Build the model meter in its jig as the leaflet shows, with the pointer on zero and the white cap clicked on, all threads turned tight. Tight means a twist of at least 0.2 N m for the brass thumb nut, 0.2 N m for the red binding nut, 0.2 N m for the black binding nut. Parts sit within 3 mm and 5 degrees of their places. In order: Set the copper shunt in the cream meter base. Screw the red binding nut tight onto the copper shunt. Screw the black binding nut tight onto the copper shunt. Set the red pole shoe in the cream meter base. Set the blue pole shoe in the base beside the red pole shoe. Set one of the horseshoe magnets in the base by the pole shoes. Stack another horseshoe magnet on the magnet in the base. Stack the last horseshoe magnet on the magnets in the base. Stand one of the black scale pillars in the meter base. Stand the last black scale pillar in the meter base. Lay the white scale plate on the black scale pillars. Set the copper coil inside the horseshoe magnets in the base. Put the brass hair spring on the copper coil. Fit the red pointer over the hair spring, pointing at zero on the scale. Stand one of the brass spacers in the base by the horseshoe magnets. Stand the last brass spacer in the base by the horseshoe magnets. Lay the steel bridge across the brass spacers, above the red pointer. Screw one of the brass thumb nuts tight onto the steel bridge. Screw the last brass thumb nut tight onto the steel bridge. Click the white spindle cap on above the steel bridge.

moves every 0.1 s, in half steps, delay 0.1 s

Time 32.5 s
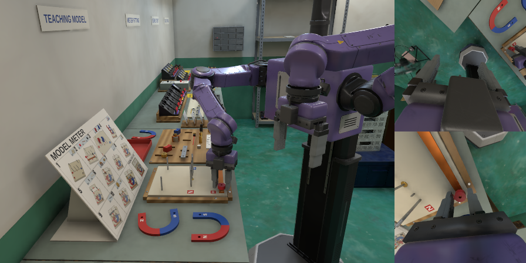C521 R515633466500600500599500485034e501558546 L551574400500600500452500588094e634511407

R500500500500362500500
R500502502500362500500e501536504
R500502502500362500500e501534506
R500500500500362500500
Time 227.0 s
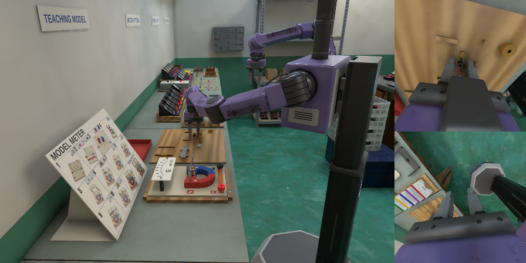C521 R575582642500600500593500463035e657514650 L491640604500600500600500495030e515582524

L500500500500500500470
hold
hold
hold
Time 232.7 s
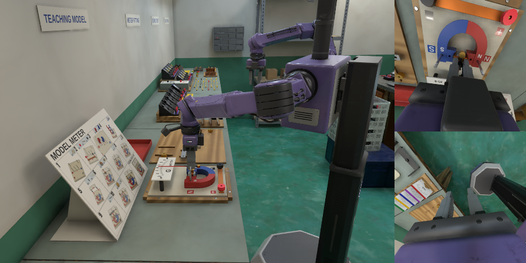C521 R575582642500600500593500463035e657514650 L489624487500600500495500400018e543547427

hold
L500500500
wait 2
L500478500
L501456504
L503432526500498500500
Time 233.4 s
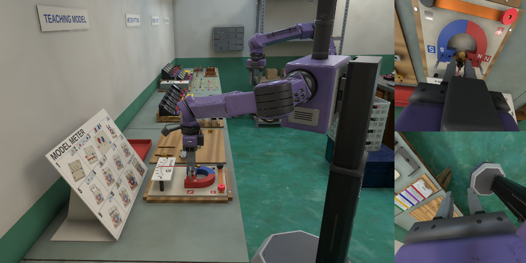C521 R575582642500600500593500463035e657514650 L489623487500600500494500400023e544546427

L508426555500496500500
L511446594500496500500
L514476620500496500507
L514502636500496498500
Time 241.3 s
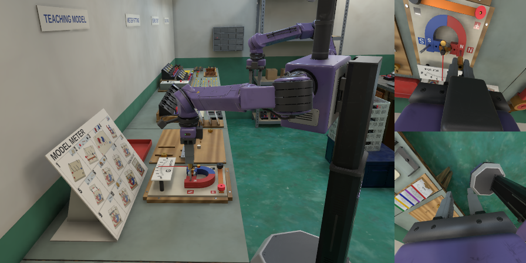C521 R575582642500600500593500463035e657514650 L488613475500600500495500400015e553544423

L502548500
L502554498
L502552500
L500542500
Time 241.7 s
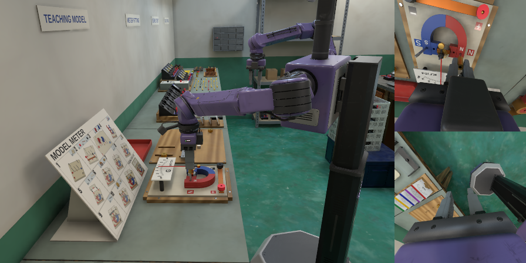C521 R575582642500600500593500463035e657514650 L488620475500600500495500400015e551545424

L500530500
L500520500
L500512500
hold
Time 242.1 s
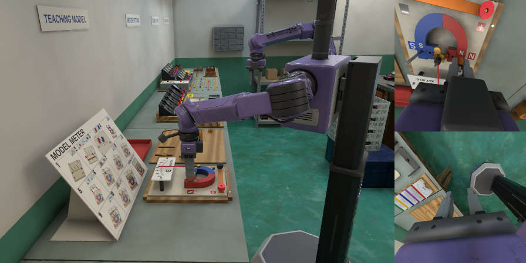C521 R575582642500600500593500463035e657514650 L488626475500600500495500400015e550546424

hold
L500500500500500500510
hold
hold
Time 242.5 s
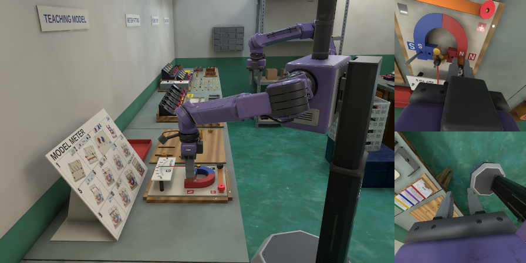C521 R575582642500600500593500463035e657514650 L488626475500600500495500400025e550546424

hold
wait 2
L500480500
L500458502
L502426512
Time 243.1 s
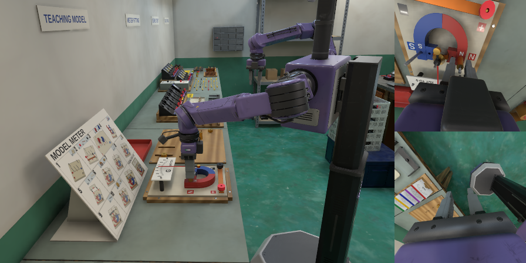C521 R575582642500600500593500463035e657514650 L488624475500600500495500400025e551546424

L505410528
L507428564500498500500
L510460598500498500505
L512490624500496498500
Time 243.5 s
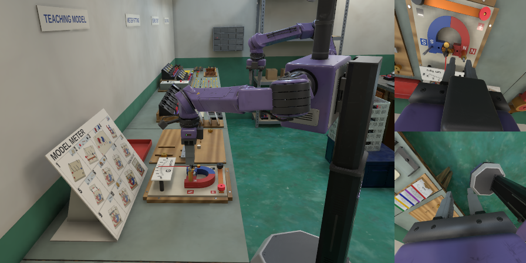C521 R575582642500600500593500463035e657514650 L489612481500600500496500400025e548546425

L512504634
L512508636500496500500
L514510636500496500500
L514512634
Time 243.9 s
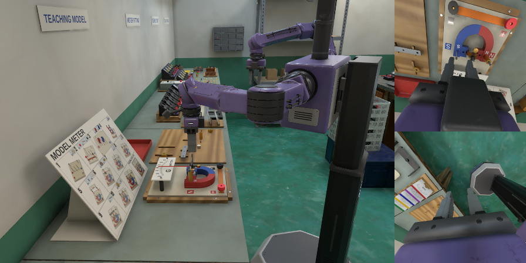C521 R575582642500600500593500463035e657514650 L491612503500600500498500400030e532554433

L514514634500496500500
L514518634500496500500e416562597
L514518634502496502500e427562601
L514518634502496502500
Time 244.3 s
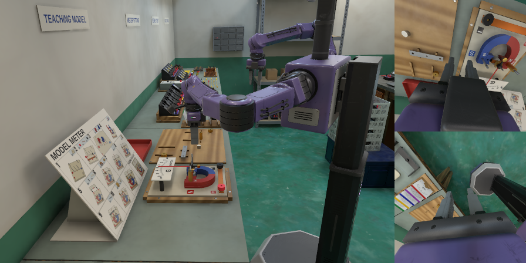C521 R575582642500600500593500463035e657514650 L493614526500600499500499400030e517564449

L514518634502496502500
L514518634500496500500
L514518634500496500500e460534625
L512518634500496500500e470530627
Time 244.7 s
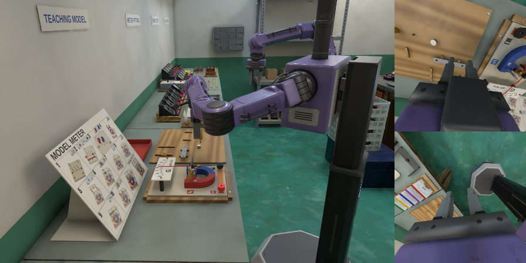C521 R575582642500600500593500463035e657514650 L495617548500600500502500400030e508571469

L514518634502496502500e480526626
L512518632502496502500e489518628
L514518632502496502500e498516626
L513518630500496502500e507510627
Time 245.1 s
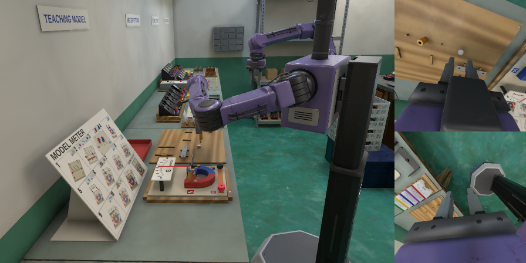C521 R575582642500600500593500463035e657514650 L497621571500600500505500400030e505575491

L512518622502496502500e515512619
L507522596502496502500
L506528566
L502522534
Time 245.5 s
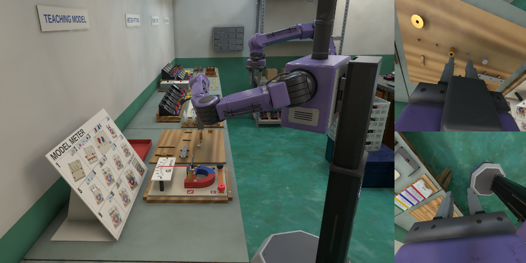C521 R575582643500600500593500463035e657514650 L499624590500600500507500400030e508577508

L498514513
hold
L498502498500500500500
hold
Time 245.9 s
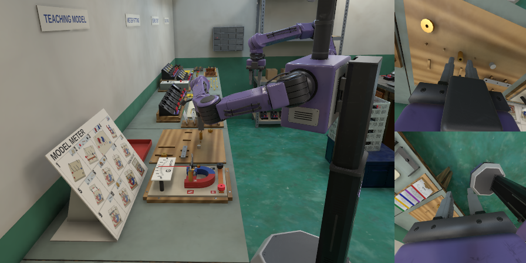C521 R575582642500600500593500463035e657514650 L499626593500600500507500400030e509577510

hold
hold
L500514500
L500530498
L502546498
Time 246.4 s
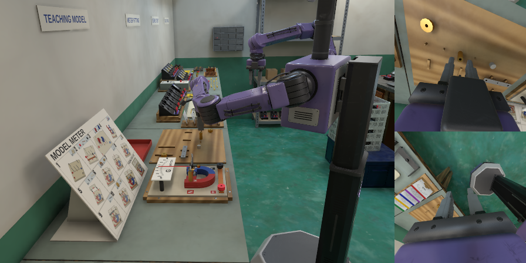C521 R575582642500600500593500463035e657514650 L499627593500600500507500400030e509578510

L500546500e508524499
L500536500e508522499
L500522500
hold
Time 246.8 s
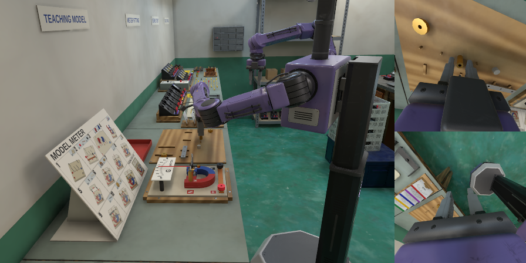C521 R575582642500600500593500463035e657514650 L499634593500600500507500400030e510581510

hold
hold
L500500500500500500470
hold
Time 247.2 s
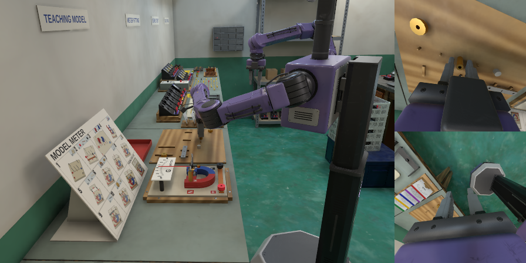C521 R575582642500600500593500463035e657514650 L499635593500600500507500400021e510582510

hold
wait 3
L500478498
L501456492
L496436464500498500500e481472465
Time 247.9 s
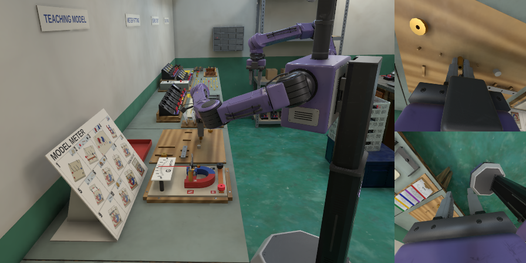C521 R575582642500600500593500463035e657514650 L499634593500600500507500400015e509580509

L491430430500496500500e476470435
L489440396e476474403
L485452375500494498500e482476379
L486466364498494498500e491476372
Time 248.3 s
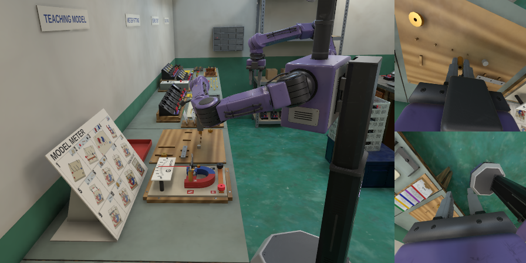C521 R575582642500600500593500463035e657514650 L498623582499600501509501400015e506576495

L485470360498494498500e502476365
L487470360498494498500e512472366
L487470360498494498500e523472368
L485470360498494498500
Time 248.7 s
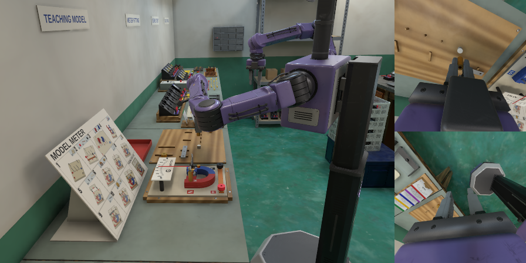C521 R575582642500600500593500463035e657514650 L496617558500600501513501401015e507571473

L485472358498494500500
L485470358
L487470360500494498500
L485470360500494498500
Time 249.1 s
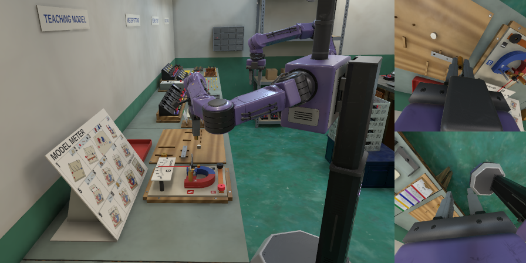C521 R575582642500600500593500463035e657514650 L493613535499600500516501401015e515564451

L485472360500494498500
L485474360498494500500
L486480368498494500500
L489498394
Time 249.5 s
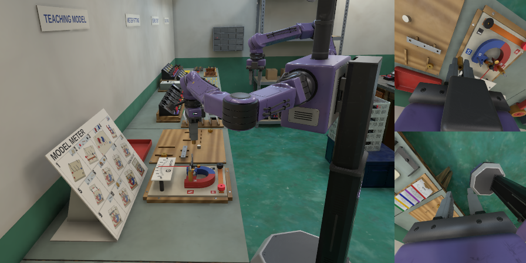C521 R575582642500600500593500463035e657514650 L491608512500600500519501402015e530555435

L493514428
L495518462
hold
hold
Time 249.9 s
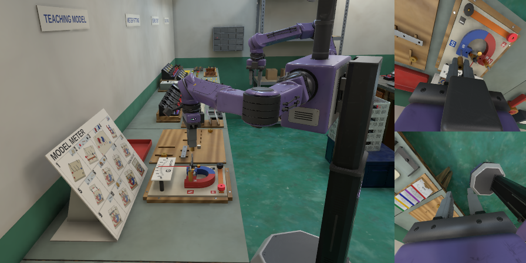C521 R575582642500600500593500463035e657514650 L490609500500600500521500402015e537552430

hold
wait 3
L500506500
L502510500
L502516500
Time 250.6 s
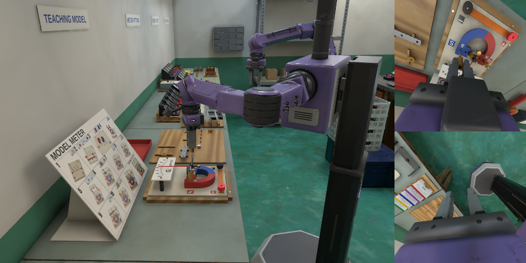C521 R575582642500600500593500463035e657514650 L489610500500600500521500402015e537552430

L502516500
hold
hold
hold
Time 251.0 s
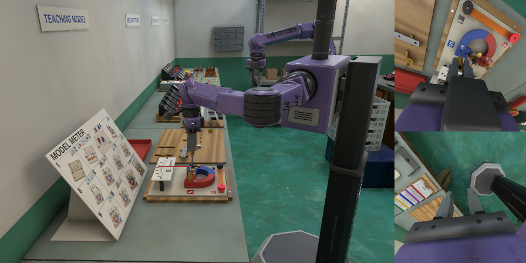C521 R575582642500600500593500463035e657514650 L490612500500600500521500402015e537552430

L500500500
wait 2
L500516500
L500532500
L500548500
L500552500
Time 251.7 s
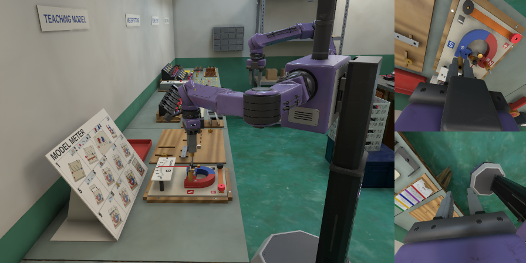C521 R575582642500600500593500463035e657514650 L490616500500600500521500402015e536553430

L500550500
L500542500
L500532500
L500522500
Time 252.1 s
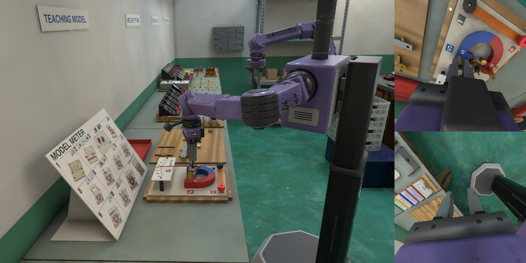C521 R575582642500600500593500463035e657514650 L489624500500600500521500402015e535554431

hold
hold
hold
L500502500500500500510
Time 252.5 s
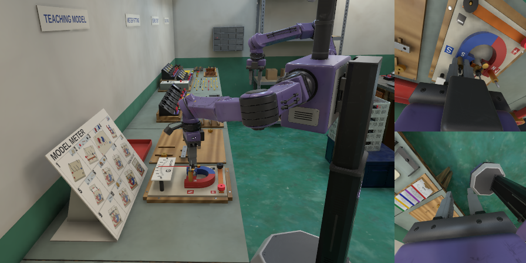C521 R575582642500600500593500463035e657514650 L489626500500600500521500402015e535554431

hold
hold
hold
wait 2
L500478500
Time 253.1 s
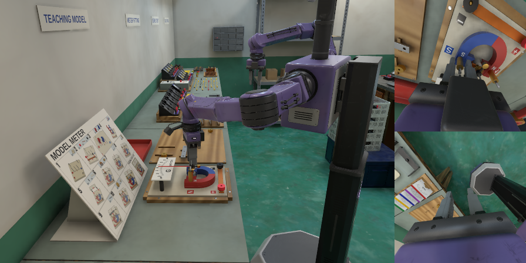C521 R575582642500600500593500463035e657514650 L489626500500600500521500402025e535554431

L500454502500498500500
L498422513500490500500
L496412531500478500500
L487440565500454500500
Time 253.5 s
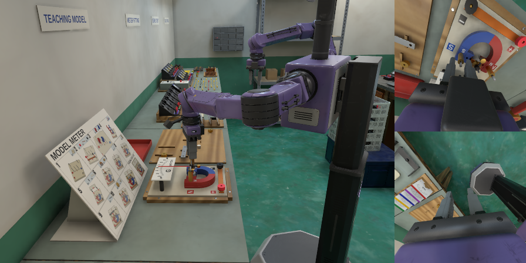C521 R575582642500600500593500463035e657514650 L489616501499600500526500403025e535554431

L479484599500428498511
L475524622500410498500e410554585
L473544631500400500500e412564597
L477552630500398500500
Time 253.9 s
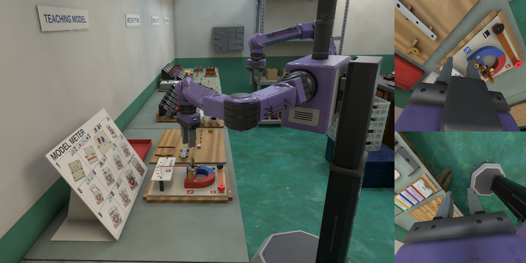C521 R575582642500600500593500463035e658514650 L485616519500600500566500425036e521561444

L479554630500400502500
L478554628500402502500
L477552622500408502500e455544610
L481550597500426502500
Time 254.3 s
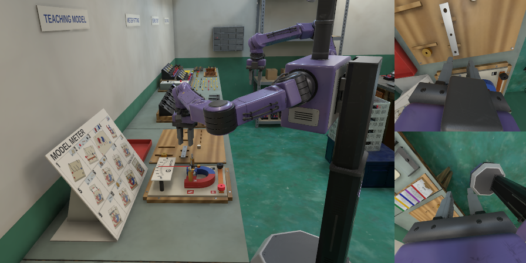C521 R575582642500600500593500463035e658514650 L481625541500600499596499472036e510569462

L488548567502448502500
L494534534502472502500
L496518513
hold
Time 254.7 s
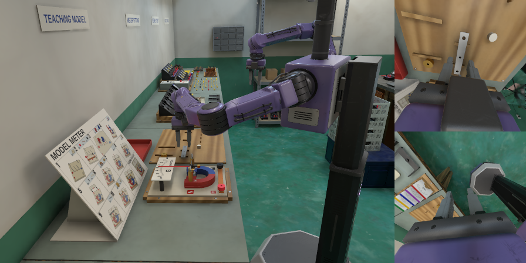C521 R575582642500600500593500463035e657514650 L480631550500600500600500495036e508573471

hold
hold
hold
hold
L500512502
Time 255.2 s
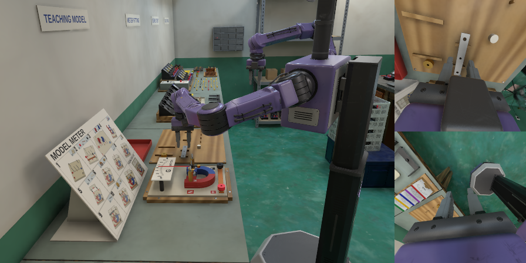C521 R575582642500600500593500463035e657514650 L479631550500600500600500495036e508573470

L500524502
L500534502
L500534500
L500528500
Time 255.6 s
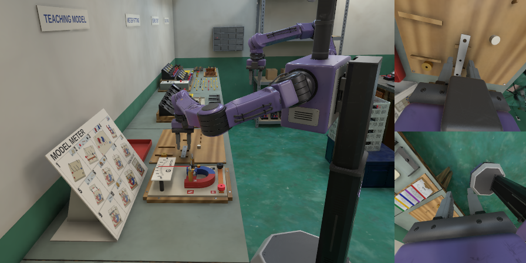C521 R575582642500600500593500463035e657514650 L480635550500600500600500495036e508575471

L500518500
hold
hold
hold
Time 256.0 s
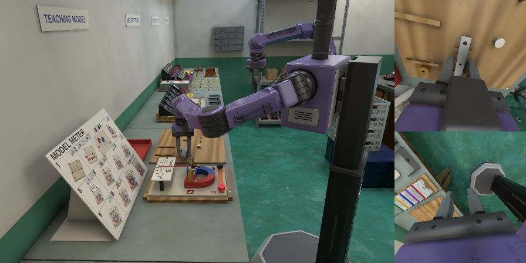C521 R575582642500600500593500463035e657514650 L480638550500600500600500495036e508575471

L500500500500500500464
hold
hold
hold
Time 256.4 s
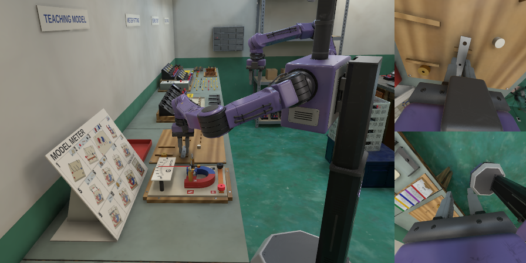C521 R575582642500600500593500463035e657514650 L480638550500600500600500495020e508575471

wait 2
L502480498
L501458494
L503432473e503474471
L509418448e510468452
L514418418
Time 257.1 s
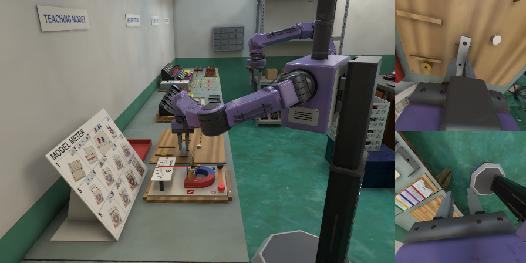C521 R575582642500600500593500463035e657514650 L480631548500600500600500495020e509572467

L516426396
L517436383
L518444377
L518450375
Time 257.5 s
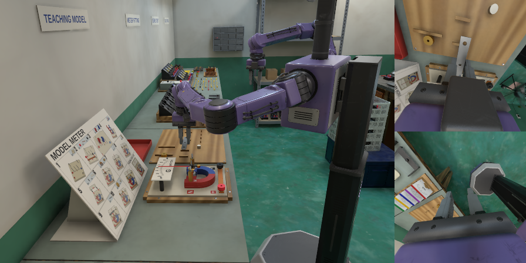C521 R575582642500600500593500463035e657514650 L482619531499600501600501495020e516564451

L520458372
L521470370
L521482368
L519490367
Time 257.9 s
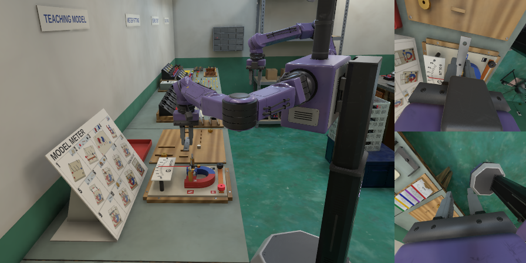C521 R575582642500600500593500463035e657514650 L486612510499600501600501495020e530555435

L518496375
L515508402e578464457
L511522435
L504522467
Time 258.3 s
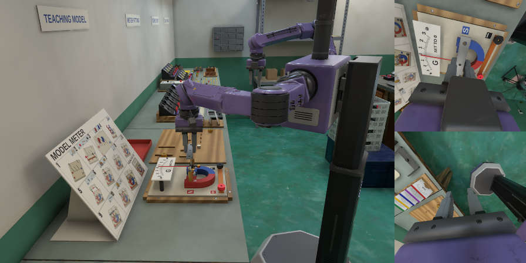C521 R575582642500600500593500463035e657514650 L489612490500600501600500495020e544549426

hold
hold
hold
hold
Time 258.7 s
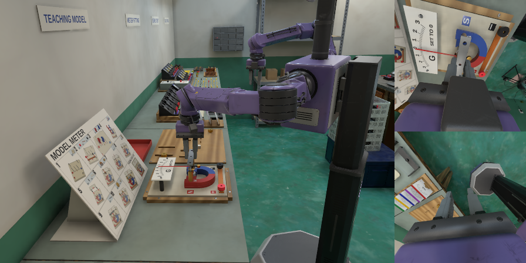C521 R575582642500600500593500463035e657514650 L489615487500600500600500495020e545549426

hold
hold
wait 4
L502504500
L500508500
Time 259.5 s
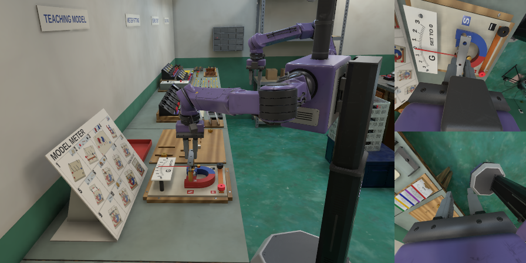C521 R575582642500600500593500463035e657514650 L489615487500600500600500495020e545549426

L500510500
L500512500
L500512500
L500512500
